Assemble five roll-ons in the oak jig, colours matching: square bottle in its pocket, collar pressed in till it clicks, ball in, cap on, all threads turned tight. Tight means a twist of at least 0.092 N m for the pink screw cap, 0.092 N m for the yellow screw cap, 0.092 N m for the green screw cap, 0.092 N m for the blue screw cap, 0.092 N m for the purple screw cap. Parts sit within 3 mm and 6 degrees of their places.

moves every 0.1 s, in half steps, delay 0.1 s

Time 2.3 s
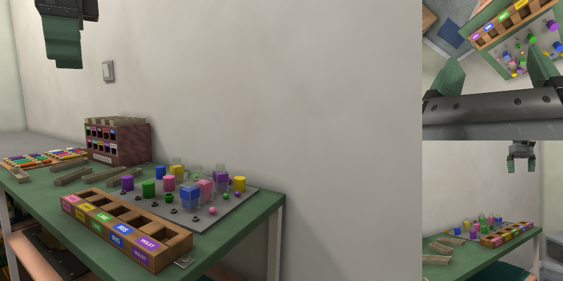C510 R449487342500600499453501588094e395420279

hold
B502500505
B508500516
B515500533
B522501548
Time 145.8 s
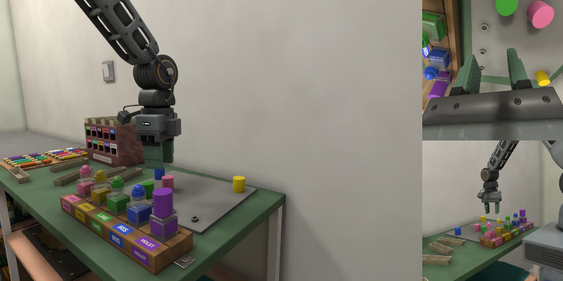C510 R471537385500600499507501600041e434433332

R475516605502404502500
R475518607502406502500
R475518605502410500500
R476520601502414500500
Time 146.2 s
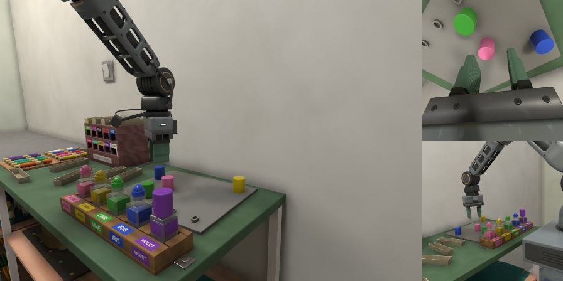C510 R466541408500600499441501581041e434442346

R477522595502420500500
R484522572502436500500
R489520545502452500500
R496512522502472500500
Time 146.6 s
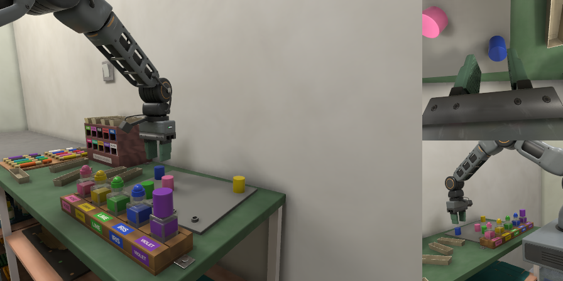C510 R462545424499600499409500542041e434453356

hold
hold
R500500498
R500504498
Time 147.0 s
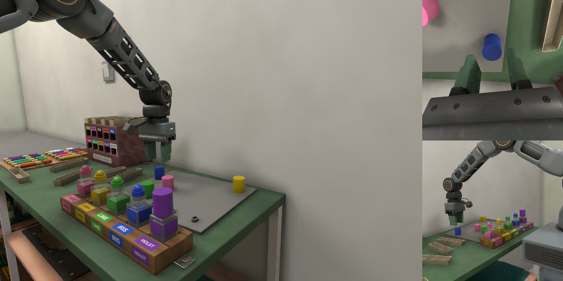C510 R461546424499600500408500538041e434454357

R502516500
R502532498
R500542498
R500542500
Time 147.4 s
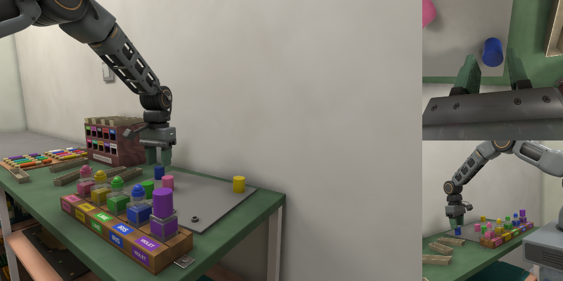C510 R462552424499600500408500538041e435456358

R500530500
R500516500
hold
hold
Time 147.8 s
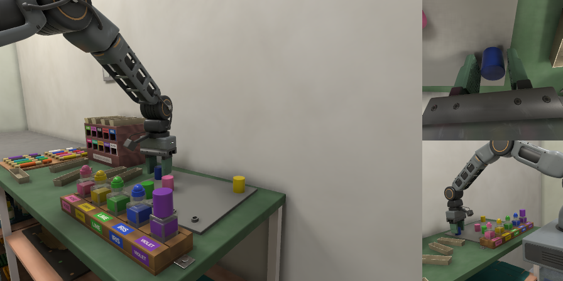C510 R462556424499600500408500538041e435459360

R500500500500502500484
hold
hold
hold
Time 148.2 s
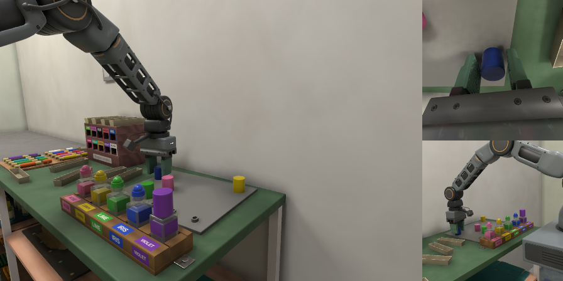C510 R462556424499600500408500539032e435459360

hold
hold
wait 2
R502472490500488500500
R503446474500472500500
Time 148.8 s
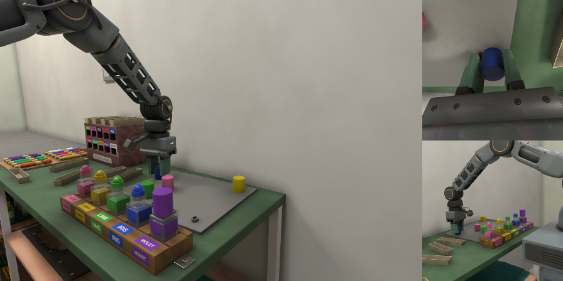C510 R462554424499600500407500536030e435457359

R505444442500446500500
R509456414500424500500
R511462400498412500500
R511466394498410500500
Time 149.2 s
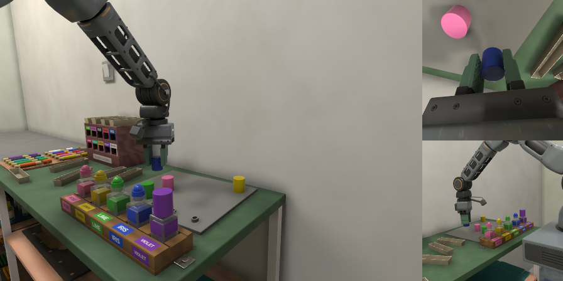C510 R464544407500600500401500484030e434443346

R511470394500410500500
R511472394500410500500
R511472392498410500500
R511474392498410500500
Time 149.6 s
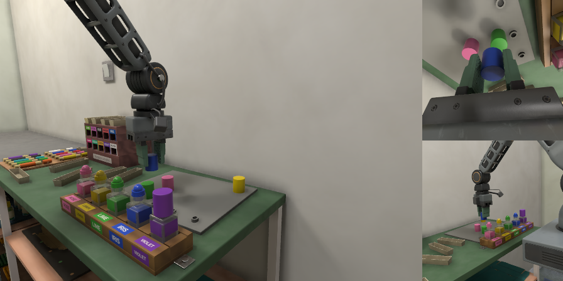C510 R466537384500600500433500425030e431431331

R511476394500410500500
R512476394500410500500
R512478394498410500500
R509482400498412500500
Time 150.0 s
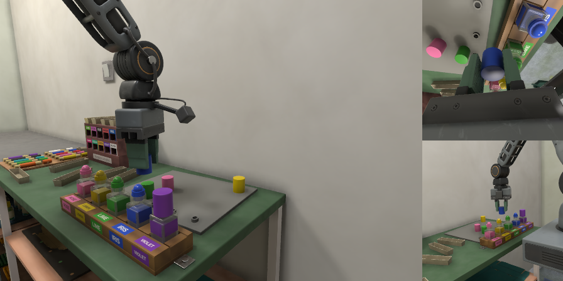C510 R469532361499600500495500400030e426424316

R506492426498422500500
R505502452498436500500
R504504478500462500500
R501502494500488500500
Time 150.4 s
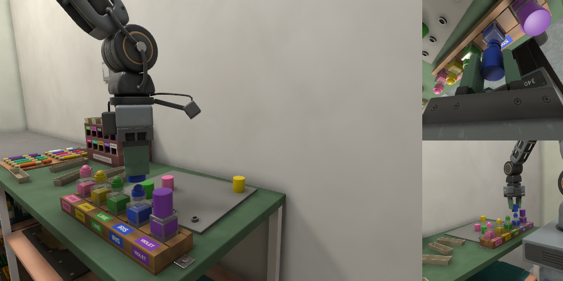C510 R470531349499600500541500409030e423422310

hold
hold
R502500500
R502504500500500502500
R502510500
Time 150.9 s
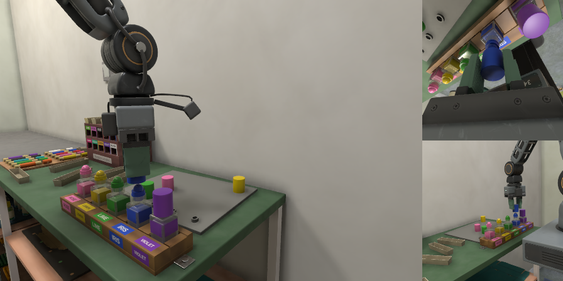C510 R470531349499600499541500409030e424422310

R502512500500500502500
R502510500499500504500
R502510500497500504500
R502512502497500504500
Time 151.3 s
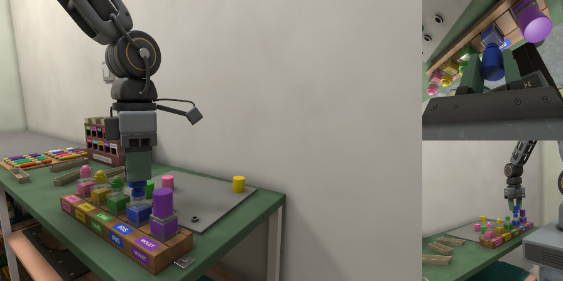C510 R470534349497600498541500409030e427423312

R500510502499500506500
R500510500497500507500
R502508500496500511500
R504506503493500517500
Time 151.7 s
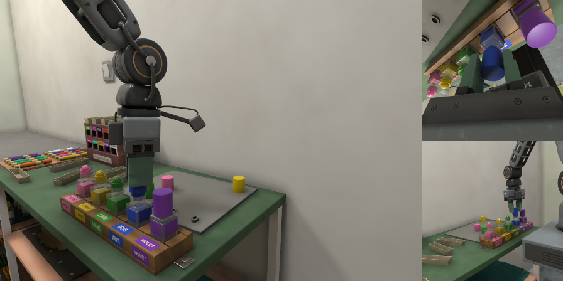C510 R470536349492600496541500409030e430425315

R506506503493500515500
R502506500496500509500
R498506498500500500500
R496506497504500489500
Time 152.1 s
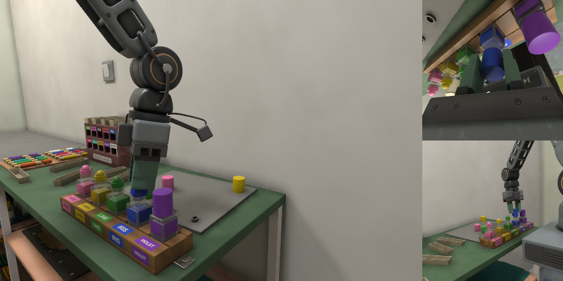C510 R471537350483598492541500409030e434427317

R494504499508500481500
R496504499510500478500
R498506500510500480500
R500506500
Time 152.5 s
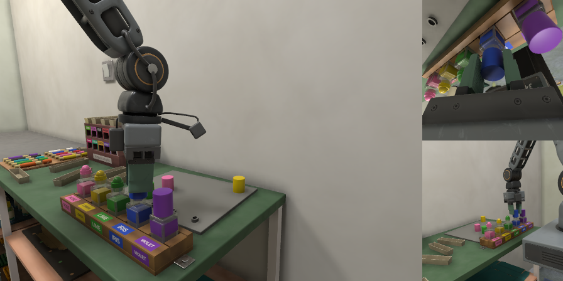C510 R470539349497600498541500409030e429424314

R500506498
hold
R500500500
hold
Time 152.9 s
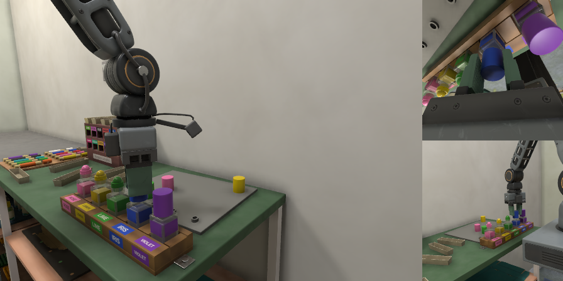C510 R470540349500600500541500409030e429424314

hold
hold
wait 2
R500500500500508500500
R500500500500544500500
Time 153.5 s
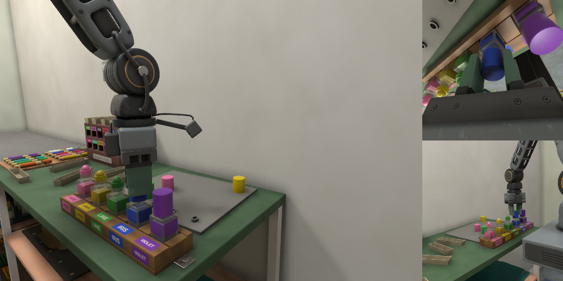C510 R470540349500600500541500409030e429424314

R500500500500582500500
R500500500500600500500
R500500500500604500500
R500500500500604500500
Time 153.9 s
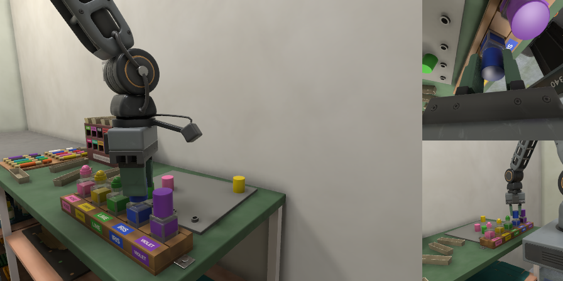C510 R470540349500600499481499402030e429424314

R500500502500604500500
R502500502502606500500
R502500500502604500500
R502500500500604500500
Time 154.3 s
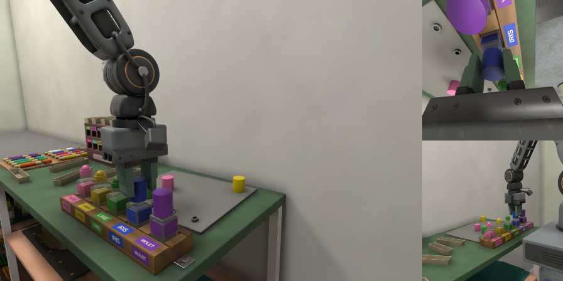C510 R470540349499600499416499445030e429424314

R502500502500604498500
R502500502500604498500
R502500502502604498500
R502500502502606500500
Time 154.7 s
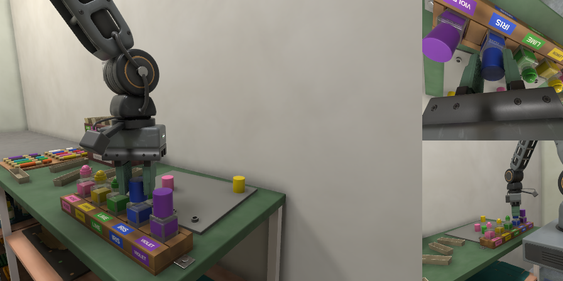C510 R470540349499600499402499521030e429424314

R502500502500604500500
R502500500500604498500
R502500500500604498500
R502500500500604500500
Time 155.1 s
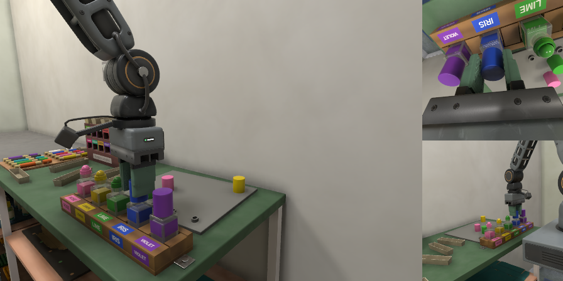C510 R470540349499600499446500584030e429424314

R502500500500604500500
R502500500500604498500
R502500500500604498500
R502500500500606500500
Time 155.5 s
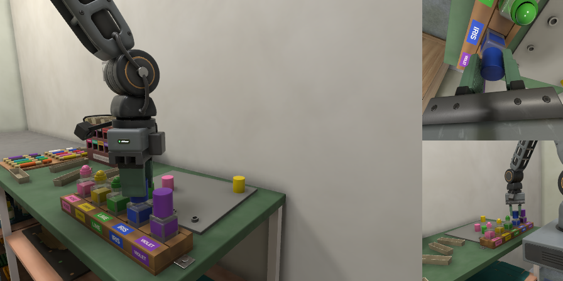C510 R470540349499600500522501598030e429424315

R502500500500604500500
R502500500500604498500
R502500500500604498500
R502500500500604500500
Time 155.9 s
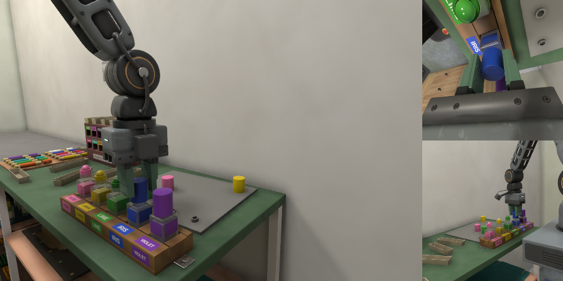C510 R470540349499600500585501552030e429424315

R502500500500604500500
R500500500500604500500
R500500500500602498500
R500500500500590500500
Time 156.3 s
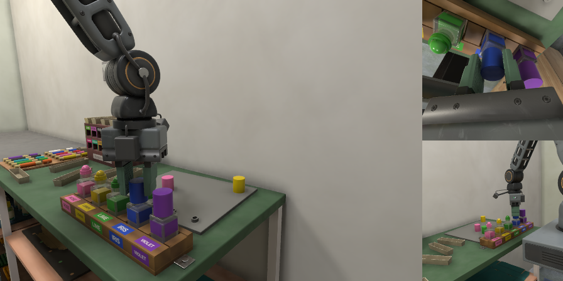C510 R470540349499600500597501476030e429424315

R500500500500572500510
R502500500500542500507
hold
R500500500
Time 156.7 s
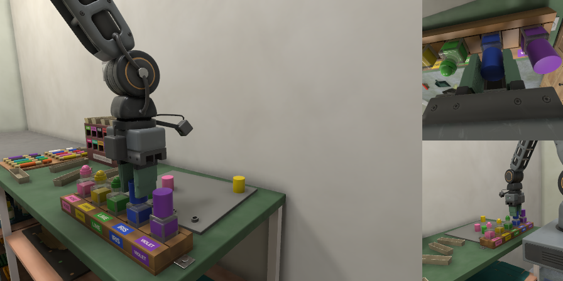C510 R470540349499600500578500437037e429425315

R498500500500492500500
R500500500500456500500
R500500500500416500500
R500500500500396500500
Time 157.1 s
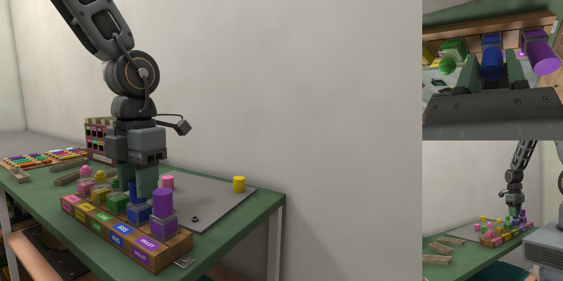C510 R470540349499600500590500457037e429425315

R500500500500394500500
R500500500500394500500
R500500500500394500500
R500500500500394500500
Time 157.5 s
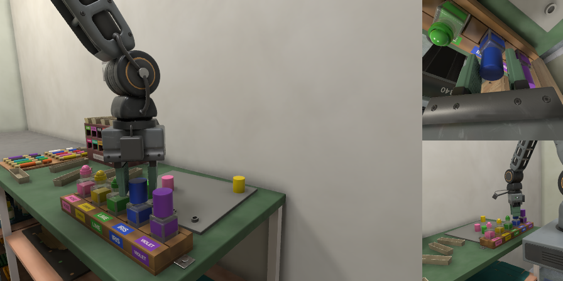C510 R470540349499600499594501535037e429425315

R500500500500394500500
R500500500500394500500
R500500500500394500500
R500500500500394500500
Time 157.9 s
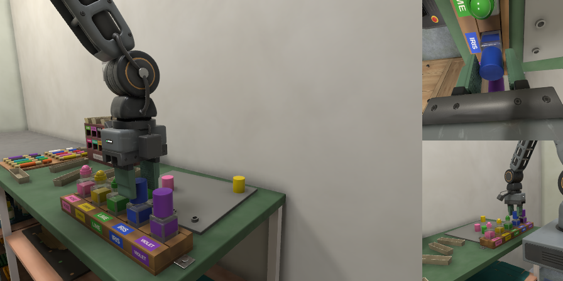C510 R470540349500600499539501592037e429425315

R500500500500394500500
R500500500500394500500
R500500500500396500500
R500500500500394500500
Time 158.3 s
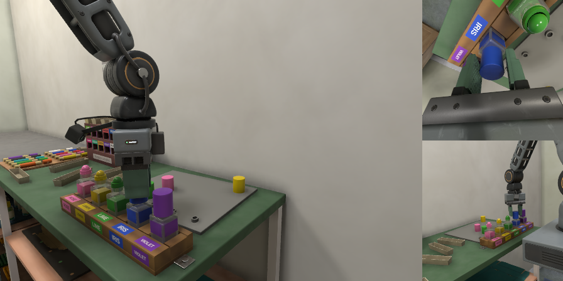C510 R470540349500600499461501592037e429425315

R500500498500394500500
R500500498500394500500
R500500500500392500500
R500500500500394500500
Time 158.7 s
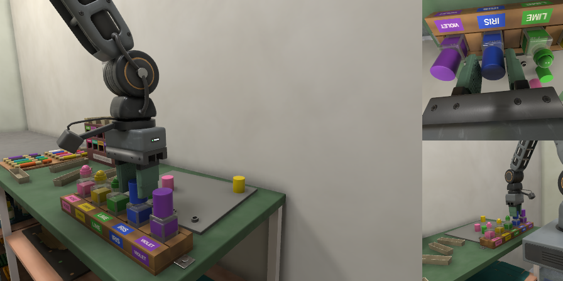C510 R470540349500600500407500536037e429424315

R500500500500394500500
R500500500500394500500
R500500500500394500500
R500500500500394500500
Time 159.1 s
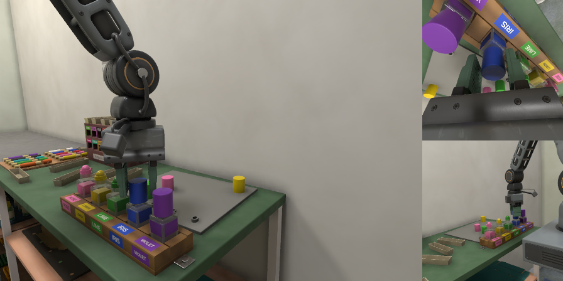C510 R470540349500600500409500457037e429424315

R500500500500394500500
R500500500500394500500
R500500500500396500500
R500500500500408500500
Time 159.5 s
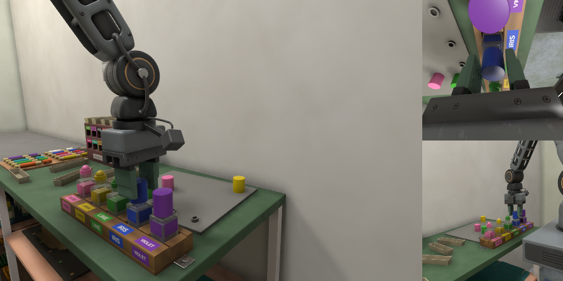C510 R470540349499600500468499405037e429425315

R500500500500426498500
R500500500500458498500
R500498500500486500500
hold
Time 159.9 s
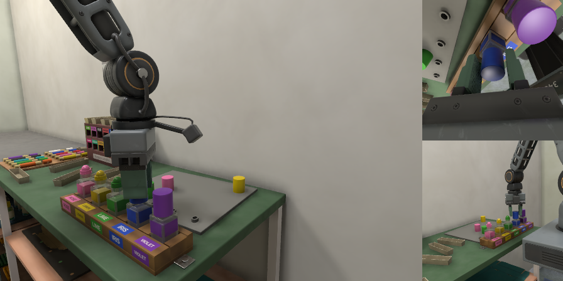C510 R470540349500600500512500401037e429424315

R502500500500502500489
hold
R500500500
hold
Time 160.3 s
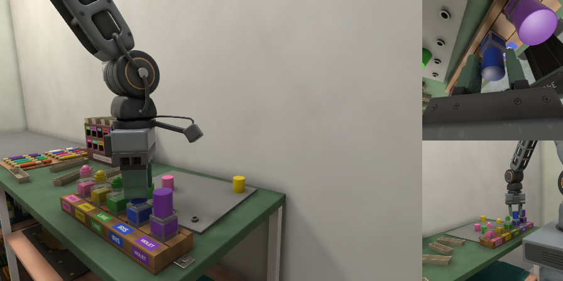C510 R470540349500600500512500401037e429425315

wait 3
R500500500500500500495
hold
hold
R500500500500544500500
R500500500500588500500
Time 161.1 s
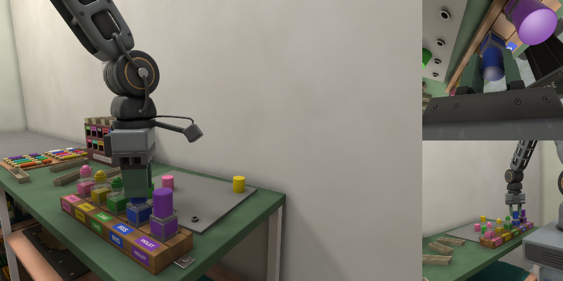C510 R470540349500600500507500400030e429424315

R500500500500604500500
R500500500500606500500
R500500500500606500500
R502500502500606500500
